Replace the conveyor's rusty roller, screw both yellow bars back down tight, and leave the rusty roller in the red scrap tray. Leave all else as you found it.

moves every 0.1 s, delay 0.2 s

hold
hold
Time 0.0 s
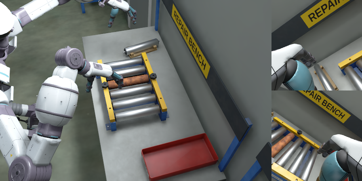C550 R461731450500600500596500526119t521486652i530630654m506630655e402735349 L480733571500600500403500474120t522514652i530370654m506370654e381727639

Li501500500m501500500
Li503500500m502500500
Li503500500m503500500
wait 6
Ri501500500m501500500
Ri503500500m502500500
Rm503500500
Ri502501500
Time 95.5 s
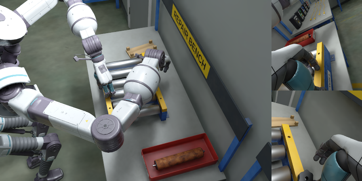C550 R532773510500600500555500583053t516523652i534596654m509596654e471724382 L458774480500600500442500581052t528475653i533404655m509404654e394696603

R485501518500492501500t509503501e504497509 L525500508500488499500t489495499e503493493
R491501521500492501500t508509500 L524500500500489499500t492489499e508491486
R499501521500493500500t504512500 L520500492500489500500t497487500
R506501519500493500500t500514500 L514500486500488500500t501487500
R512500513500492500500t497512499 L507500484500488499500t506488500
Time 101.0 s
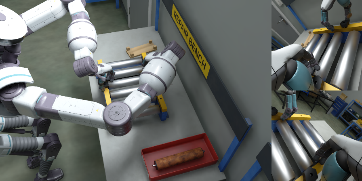C550 R521774512500600501431500572057t514519653i534596654m509596654e480731403 L458774491500600500455500411060t525484654i534404655m509404654e414696572

Rt501504500 Lt501495500
Rt499504500 L500501500
Lt501499500
hold
hold
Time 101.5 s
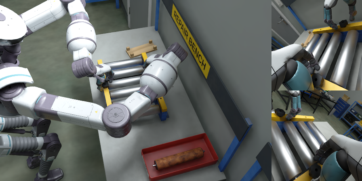C550 R522773506500600500429500570057t522518653i534596654m509596654e479731402 L457773489500600500455500411057t521481653i534404655m509404654e414696571

R500501500t500502500i500498500m500497500 Lt500497500i500503500m500502500
Rt500505500i500495500m500495500 L500501500t500495500i500505500m500504500
Rm500495500 L500501500i500505500m500504500
Rt500505500i500496500m500495500 Lt500496500i500505500m501504500
Rt500504500i500496500m500495500 Lt500496500i500505500m501504500
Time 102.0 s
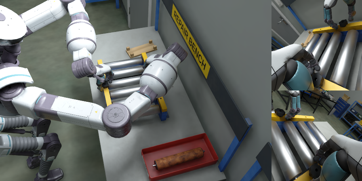C550 R522773506500600500429500570050t522523654i534593654m509593654e479731402 L457774489500600500455500411050t521477653i534408655m509407654e414696571

Rt500504500i500496500m500495500 Lt500496500i500505500m500504500
Rt500505500i500496500m500495500 Lt500496500i500505500m500504500
Rt499505499i500496500m500495500 Lt500496500i500505500m500504500
Rt499501499i500496500m500495500 Lt500496500i500505500m500504500
Ri500496500m500495500 Lt500496500i500502500m500504500
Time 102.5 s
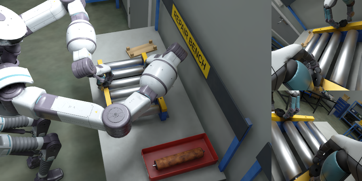C550 R522773506500600500429500570038t522528654i534587654m509586654e479731402 L457774489500600500455500411039t522472653i534415655m509412654e414696571

R500500500t500499500i500496500m500501500 Lt500496500i499500500m500504500
Rt501506499i499499500m500498499 Lt501488497i499507498m500504498
Rt502520496i499493498m499491497 Lt502476493i498514496m499510496
R500500500500503500500t502526493i498490497m499488495 L500500500500502500500t502476493i498514496m499510496
R500500500500514500500i499489497 L500500500500514500500t502476493i498515496m499511496e493492510
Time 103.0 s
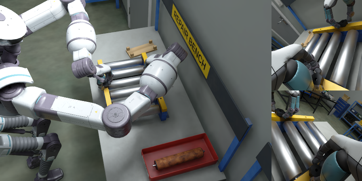C550 R522773506500600500429500570032t521530653i534583655m509582654e479731402 L457774489500600500455500411031t522468653i534418655m509416654e414696571

R500500500500526500500t503525493i499488497m500488496e491497472 L500500500500527500500t502474492m500512496e486483518
R499500500501532500500t503528492i498487496m500487495 L500499500500532500500t501471491i498517495m500513496
R500500500501534500500t504531490i498486495m499486494 L500499500499534500500t500467489i498519494m500514495e483498530
R500500500501534500500t505534489i498485496m499484494 L501500500499534500500t499466488i497520494
R500499500501533500500i498486496e487493472 L500500499499534499500e482505533
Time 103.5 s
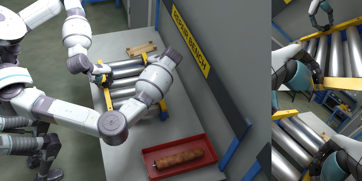C550 R522773506500600500461500592029t520531653i534582654m509581654e476730392 L457774489500600501424500435029t525467653i534418655m508418654e410692577

R500499501501533500500 L500500500499534499500t495466488i497519494
R500499501501531499500t509533489 L500500500499532500500
R500499501501520499500 L501499500499520500500t492467488
L501500500499508500500
Rt514534489m499484493 L501500499t488467488e497498503
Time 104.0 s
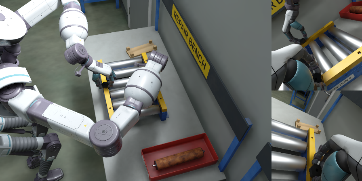C550 R522773506500600500515500599028t515532652i534580654m509580654e470727379 L457774489500600501401500484027t530466653i533419655m508419654e400695594

hold
Lt487467487
R501499501500503500500 Lt491475492i499514496m501509497
R501499501500515500500t515534488e497494495 L500499499t496491498i500505499m500503499
R501499501500525500500 Lt500501500i500499500m500499500
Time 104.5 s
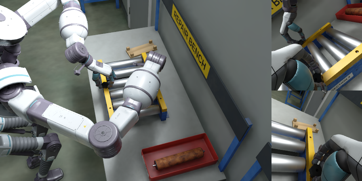C550 R522773506500600500521500598028t515532652i534580654m509580654e469727378 L457774489500600500400500490027t531466653i533419655m508420653e399695596

R501499501501519500500t516534488
L501499500500498500500t499501500i499499500
R501499501500502500500 L500500500500483500500m500500499
Rt518534488i496487495 L500500500500470500500t490499500i500503500m502498501e517490471
R501499501 L500500500500477500500i501502500
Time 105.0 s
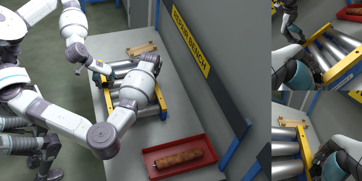C550 R522773505500600501544499590028t515532652i535580654m509580654e468725376 L457773489500600500401500486032t532469653i533417655m507418654e399695596

L500501500t495486497i500507498m501506499
Lt501472492i498513496m499514495
Lt504464486i498517494m499518492
Rt518535488 Lt504465487
Lt504465487i498517495m499518493
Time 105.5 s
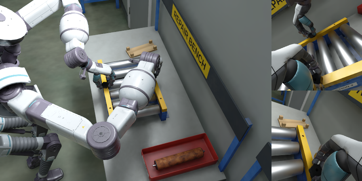C550 R522773505500600501544499590028t516532652i534581654m509580654e468725376 L457774488501600500408500461028t525466653i534420654m509417654e404693588

Li497516495
Lt504465487
Rt519535488
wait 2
L500500502500501500500
L500500502500512500500t506465487m500518493
L500500502500525500500
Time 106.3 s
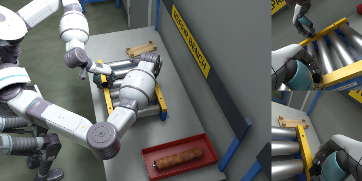C550 R522773505500600501544499590028t523532653i533580654m509580654e468725376 L457774488501600500408500462027t526466653i534420654m508417654e404693588

L500500502500531500500e482509529
L500500500500532500500t500468489m500515494
Rt511535488 L500500499500532500500t495468488i498518494e482512528
L499500498499530500500t492467488i498519494
L499499497499520500500t488468489
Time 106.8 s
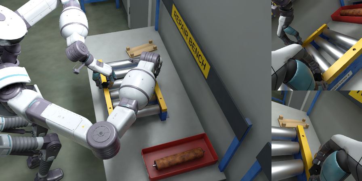C550 R522773506500600500544500590028t524532653i533580653m509580654e468725376 L457774489500600501400500498025t536464653i533419655m508421653e397697599

Lt485469489i498520493
L498499496499503500500
L498499497t482469489
R501499501500504500500t510535488
R501499501500516500500 Lt481469488
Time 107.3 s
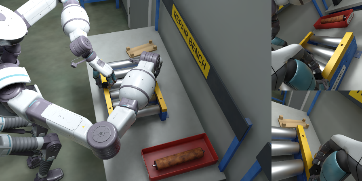C550 R522773506500600500544500590028t524531653i533580653m509580654e468725376 L457774490501600501405500531021t542462652i533419655m507424653e393700606

R501499501500528500500
R501499501500534500500e502493504 Lt479469488
R501499501500535500500
R502499500500536499500 Lt478469488m501510495
R502499500500534499500t516535488i498489497m499482493e509491519
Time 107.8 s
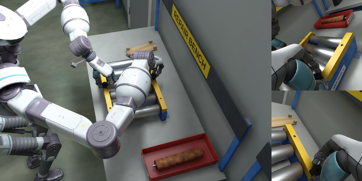C550 R522773506499600500566500576028t520531653i533579653m509581654e468723377 L457774490501600500405501531021t542462652i533418655m507423653e393701606

R502499499499523500500 L499499497t477469488
hold
Ri498492497m498480491 Lt476469488i498520494
hold
R503499496500505500500 Lt475469488
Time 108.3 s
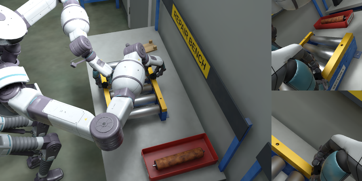C550 R522773507500600501593500536027t523532653i533576653m509583655e471721382 L457774490501600500405501531022t540462652i533418655m507423653e393701606

R503499496500516500500
R503499496499529500500t509533488 Lt474469487
R502499495499534500500t500529489i498490497m499475490
R501499493498533501500t494520493m499473490e511493528
R499500492498521501500t491511497i500492498m499478493e506493518 Le498499502
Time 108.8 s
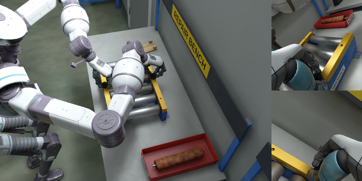C550 R522773508500600502597499523015t534543650i532574652m509583654e473720387 L457774490501600500405500530023t539463652i533418655m507422653e393700606

R497500492498509500500t491512496i500490497m498478492
Rt490512495i499491497m497477491
Rt491513494i499491497m497476490
Rt495511495m498479492 Lt485474491i499514496m501509496
Rt493498501i500499500m499486494 L500499499t493492498i500505499m501503499
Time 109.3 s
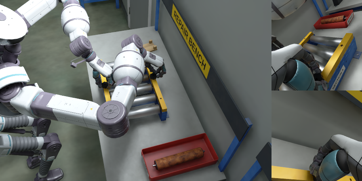C550 R524772508501600502599499487000t535558646i532568651m510580656e476718395 L457774489500600500405500530024t537464653i533419655m507422653e393700605

R495500492t489475507i501515502m499503498 L500498500t499500500i500499500m500499500
Rt487463508i502525503m500514499 Lt499501500
Rt486459508i501520502m499516499 Li500499500m500498500
Rt484457506i500513500m499513500 Lt497501500
Rt482465501i499506500m499505500 Lt498503500i500497500m500498500
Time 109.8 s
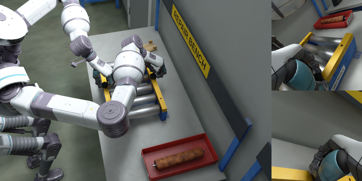C550 R524772508502600502599499486001t537558646i534578654m510582655e476718395 L457774490500600500405500531026t540466653i533417655m507421653e393700606

R501502499499500501500t494491500 Lt493508501i500494500m500493500
R500501500499497501500t500505500 L500500501500498500500t487511500i500491499m501487500
R499500500500483500500t504510501 L499500501500485500500t488511501i500490500m502487501
R500499499500467500500 L499500500500472500500t492507500i500493500e514488479
R501499497500460500500 L500500497500466500500t495503500
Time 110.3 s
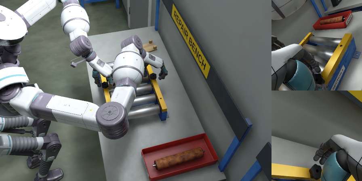C550 R523773506500600500599500487063t519513653i534596655m509597654e476718394 L457773489501600500405500531042t531473653i533411655m507412654e393700606

R501499497501459500500t500501500e486506469 L500500497500464500500e521484466
R500500499501459500500 L500501500501464500500
R500499501501460500500 L500500501501465500500
R501500500501462500500e494505488 L500501500501467501500e519492466
R502500499501464500500i500499500 L500501500501468501500t499499500
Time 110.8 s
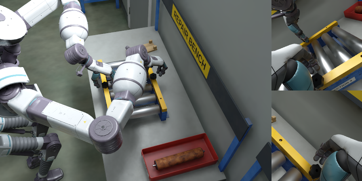C550 R522773505500600499588500548057t521519653i534596655m509597654e469722379 L457773489501600499402500478056t522480653i533404655m509404654e402694592

R501500499501473500500t500504500i500496500m500496500 L500500500502477500500t499495500i500504500m500504500
R501501500t500505500i500495500m500495500 L500500500501490500500t500494500i500505500m500505500
Rt500505500i500494500m500495500 L500501501501497500500t500495500i500505500m500505500
Rt500504500i500494500m500495500 Lt500496500i500505500m500505500
Rt500504500i500494500m500495500 Lt500496500i500505500m500505500
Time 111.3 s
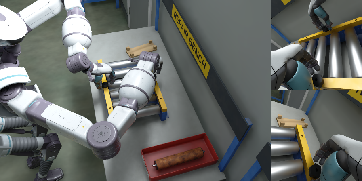C550 R523773505501600500545500589050t521522653i533593655m509593654e468724376 L457774489500600500426500432049t521476653i533407655m509407654e409692579

Rt500504500i500494500m500495500 Li500505500m500505500
Rt500504500i500494500m500495500 Lt500501500i500505500m500505500
Rt500505500i500494500m500495500 L500500500i500505500m500505500
Rt500499500i500497500m500495500 Li500505500m500505500
Rt500499500i500500499m500495500 Li500505500m500505500
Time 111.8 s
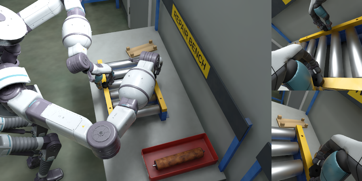C550 R523773506500600500545500589036t522528653i534583655m509586654e468724376 L457774490500600500427501432038t521472653i533415655m509415654e409692579

Rm500495500 Lt500498500i500501500m500501500
Rt501511498i499494499m500497499 Lt501488498i499505498m500504498
Rt502524494i499488497m499492496 Lt502474494i499511496m499510495
Rt502524494i499488497 Lt503464489i498518494m499516493
R500500500500508500500t502525494i498487497m499490496 L500499500500509500500
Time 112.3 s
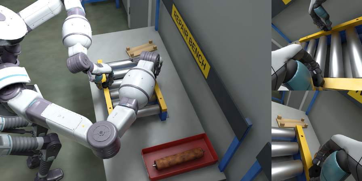C550 R523773506500600500545500589033t521528653i534581654m509580655e468724376 L457774490500600500427501432033t521472653i533419655m509419655e409692579

R500500500500522501500t502526493i498486496m500490496 L500499500500522500500t504465488i497519494m499517493e488499522
R499500501500531500500t503526493 L500499500499531500500
R500500501500533500500t506529491i498485495m500488495e503492507 L500499500499533500500t501466489e481505533
R501500500500525500500t511532490i497485495m499485494 L501499500500525500500t496467489m500514494
Rt515536489i497486495m499483493 L501499498500512499500
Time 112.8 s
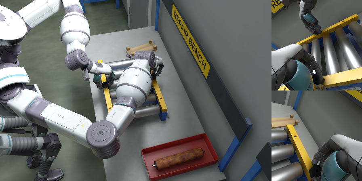C550 R522773506500600501568500573029t516531653i534578654m509581654e468723376 L457774490500600501411500454028t527469653i533419654m508422653e405693586

Rt518536489 Lt489467488i498521493m501510495
Rt519536489
R501499499500502500500t520536488 Lt487467488
R501499499500510500500 L501499498499510500500
R501500499500523500500 L501499498500523501500t485467488
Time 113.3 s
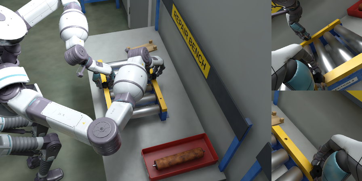C550 R522773506500600501582499558027t511531652i535576654m510581654e469722378 L457774490501600501403501474026t532468653i533419655m507425653e401694592

R502499499499523500500t521536488i496486495m498481492 L500499498500523500500e487507521
R502499498499513500500 L500499498499513500500t483467488i498521493m501510496
Rt525536488
L500499497500503500500t481467488
Rt523535489 Lt484468489i498520494m501509496
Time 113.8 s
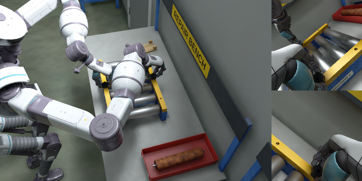C550 R522773507500600501593499538026t510532652i535574653m511583654e471721382 L457774490500600500400501497026t533468653i533418655m507425653e398697599

Rt513517497i498494498m498490497 L500499497t491485496i499510497m501504498
R502499497t500499500i500501500m500499500 Lt501500500i499500500m500501500
Rm500501500 L500498497t500501500i500499500m500499500
R502499497i500501500
Rt501500500i500501500m500501500 Lt498500500i500499500m500498500
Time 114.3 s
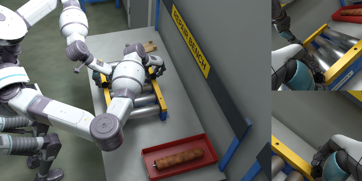C550 R522773507501600501593499537028t509531652i535575654m510583655e471721382 L457774491501600500400501498028t534469653i533417655m508425653e397697599

Rt501499500m500502500 Lt498501500m500498500
R500493498t502496500i499505500m500505500 L499493497t497504500i500495500m500493500
R500483498t508494501i499512500m499507500e500491500 L499484498t492508500i500493500m501486500
R498476496500499500500t509493501i498517500m499509500 L496477501t492507500i500492500m502483500
R495475492500498500500t508501501i499507501m499501500 L492475506500501500500t493499500i500499500m502494501
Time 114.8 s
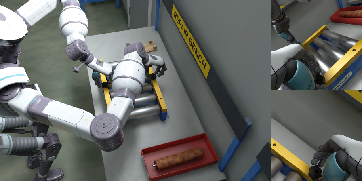C550 R523771506500600500594500534037t511527652i535581654m510588655e471721382 L457771489500600500400500500038t531473653i534413655m507418654e397696599

R491475482500497501500t504501500i499501500m499500499 L484475513500502500500t496499500i500500499m501499500
R487472472500495500500t503498500i499501500m500503499 L476473520500502500500t497502500i500497499m500499500e470484523
R483472465500494500500t502493500i500506500m500507500e479497466 L469473524500503501500t498507500i500492500m500494500e464485526
R481472461500494500500t501490500i500510500m500510500e476498464 L466473526500503501500t499510500i500490500m500491500e461488527
R481473460500494501500t500489500i500511500m500510500e475501464 L466474527500503500500t500511500i500489500m500489500e459492529
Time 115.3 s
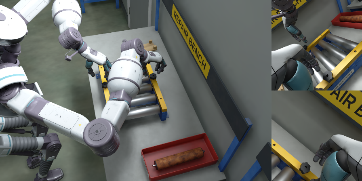C550 R519758498500600501592499539048t520524653i534592654m509593654e466718375 L451759495501600500400501503049t522477653i534408654m509407654e388689605

R481476459499493501500t500489500i500511500m500510500 L466476527500503501500t500510500i500490500m500490500e457494529
R482478460499493501500i500507500m500506500 L467478527500503501500e456495526
R483479462500494501500 L467479526501503501500e458501526
R485482467500495501500 L471482523501503501500e469514523
R488487475499496501500 L479487518e479517518
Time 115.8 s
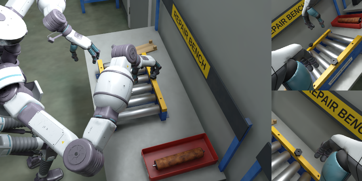C550 R508743475501600501586499551079t521508653i534608655m509608654e452719355 L430744510502600500400502509079t521491653i534392655m509392654e365684621

R494493486 L489493511500501501500
R499498495 L496498504
hold
hold
hold
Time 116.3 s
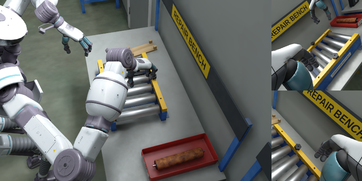C550 R504738465500600500584500555080t521508653i534608655m509608654e445722348 L422739517501600500401501512080t521492653i534392655m509392654e353689629

hold
hold
hold
hold
hold
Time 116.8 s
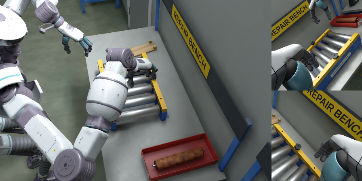C550 R504738465500600500584500555080t521508653i534608655m509608654e445721348 L422739517501600500401501512080t521492653i534392655m509392654e354689629

hold
hold
hold
hold
hold
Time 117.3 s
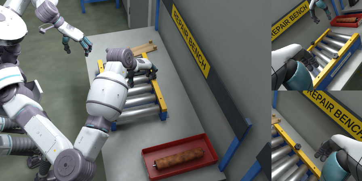C550 R504738465500600500584500555080t521508653i534608655m509608654e445721348 L422739517501600500401501512080t521492653i534392655m509392654e354689629

done
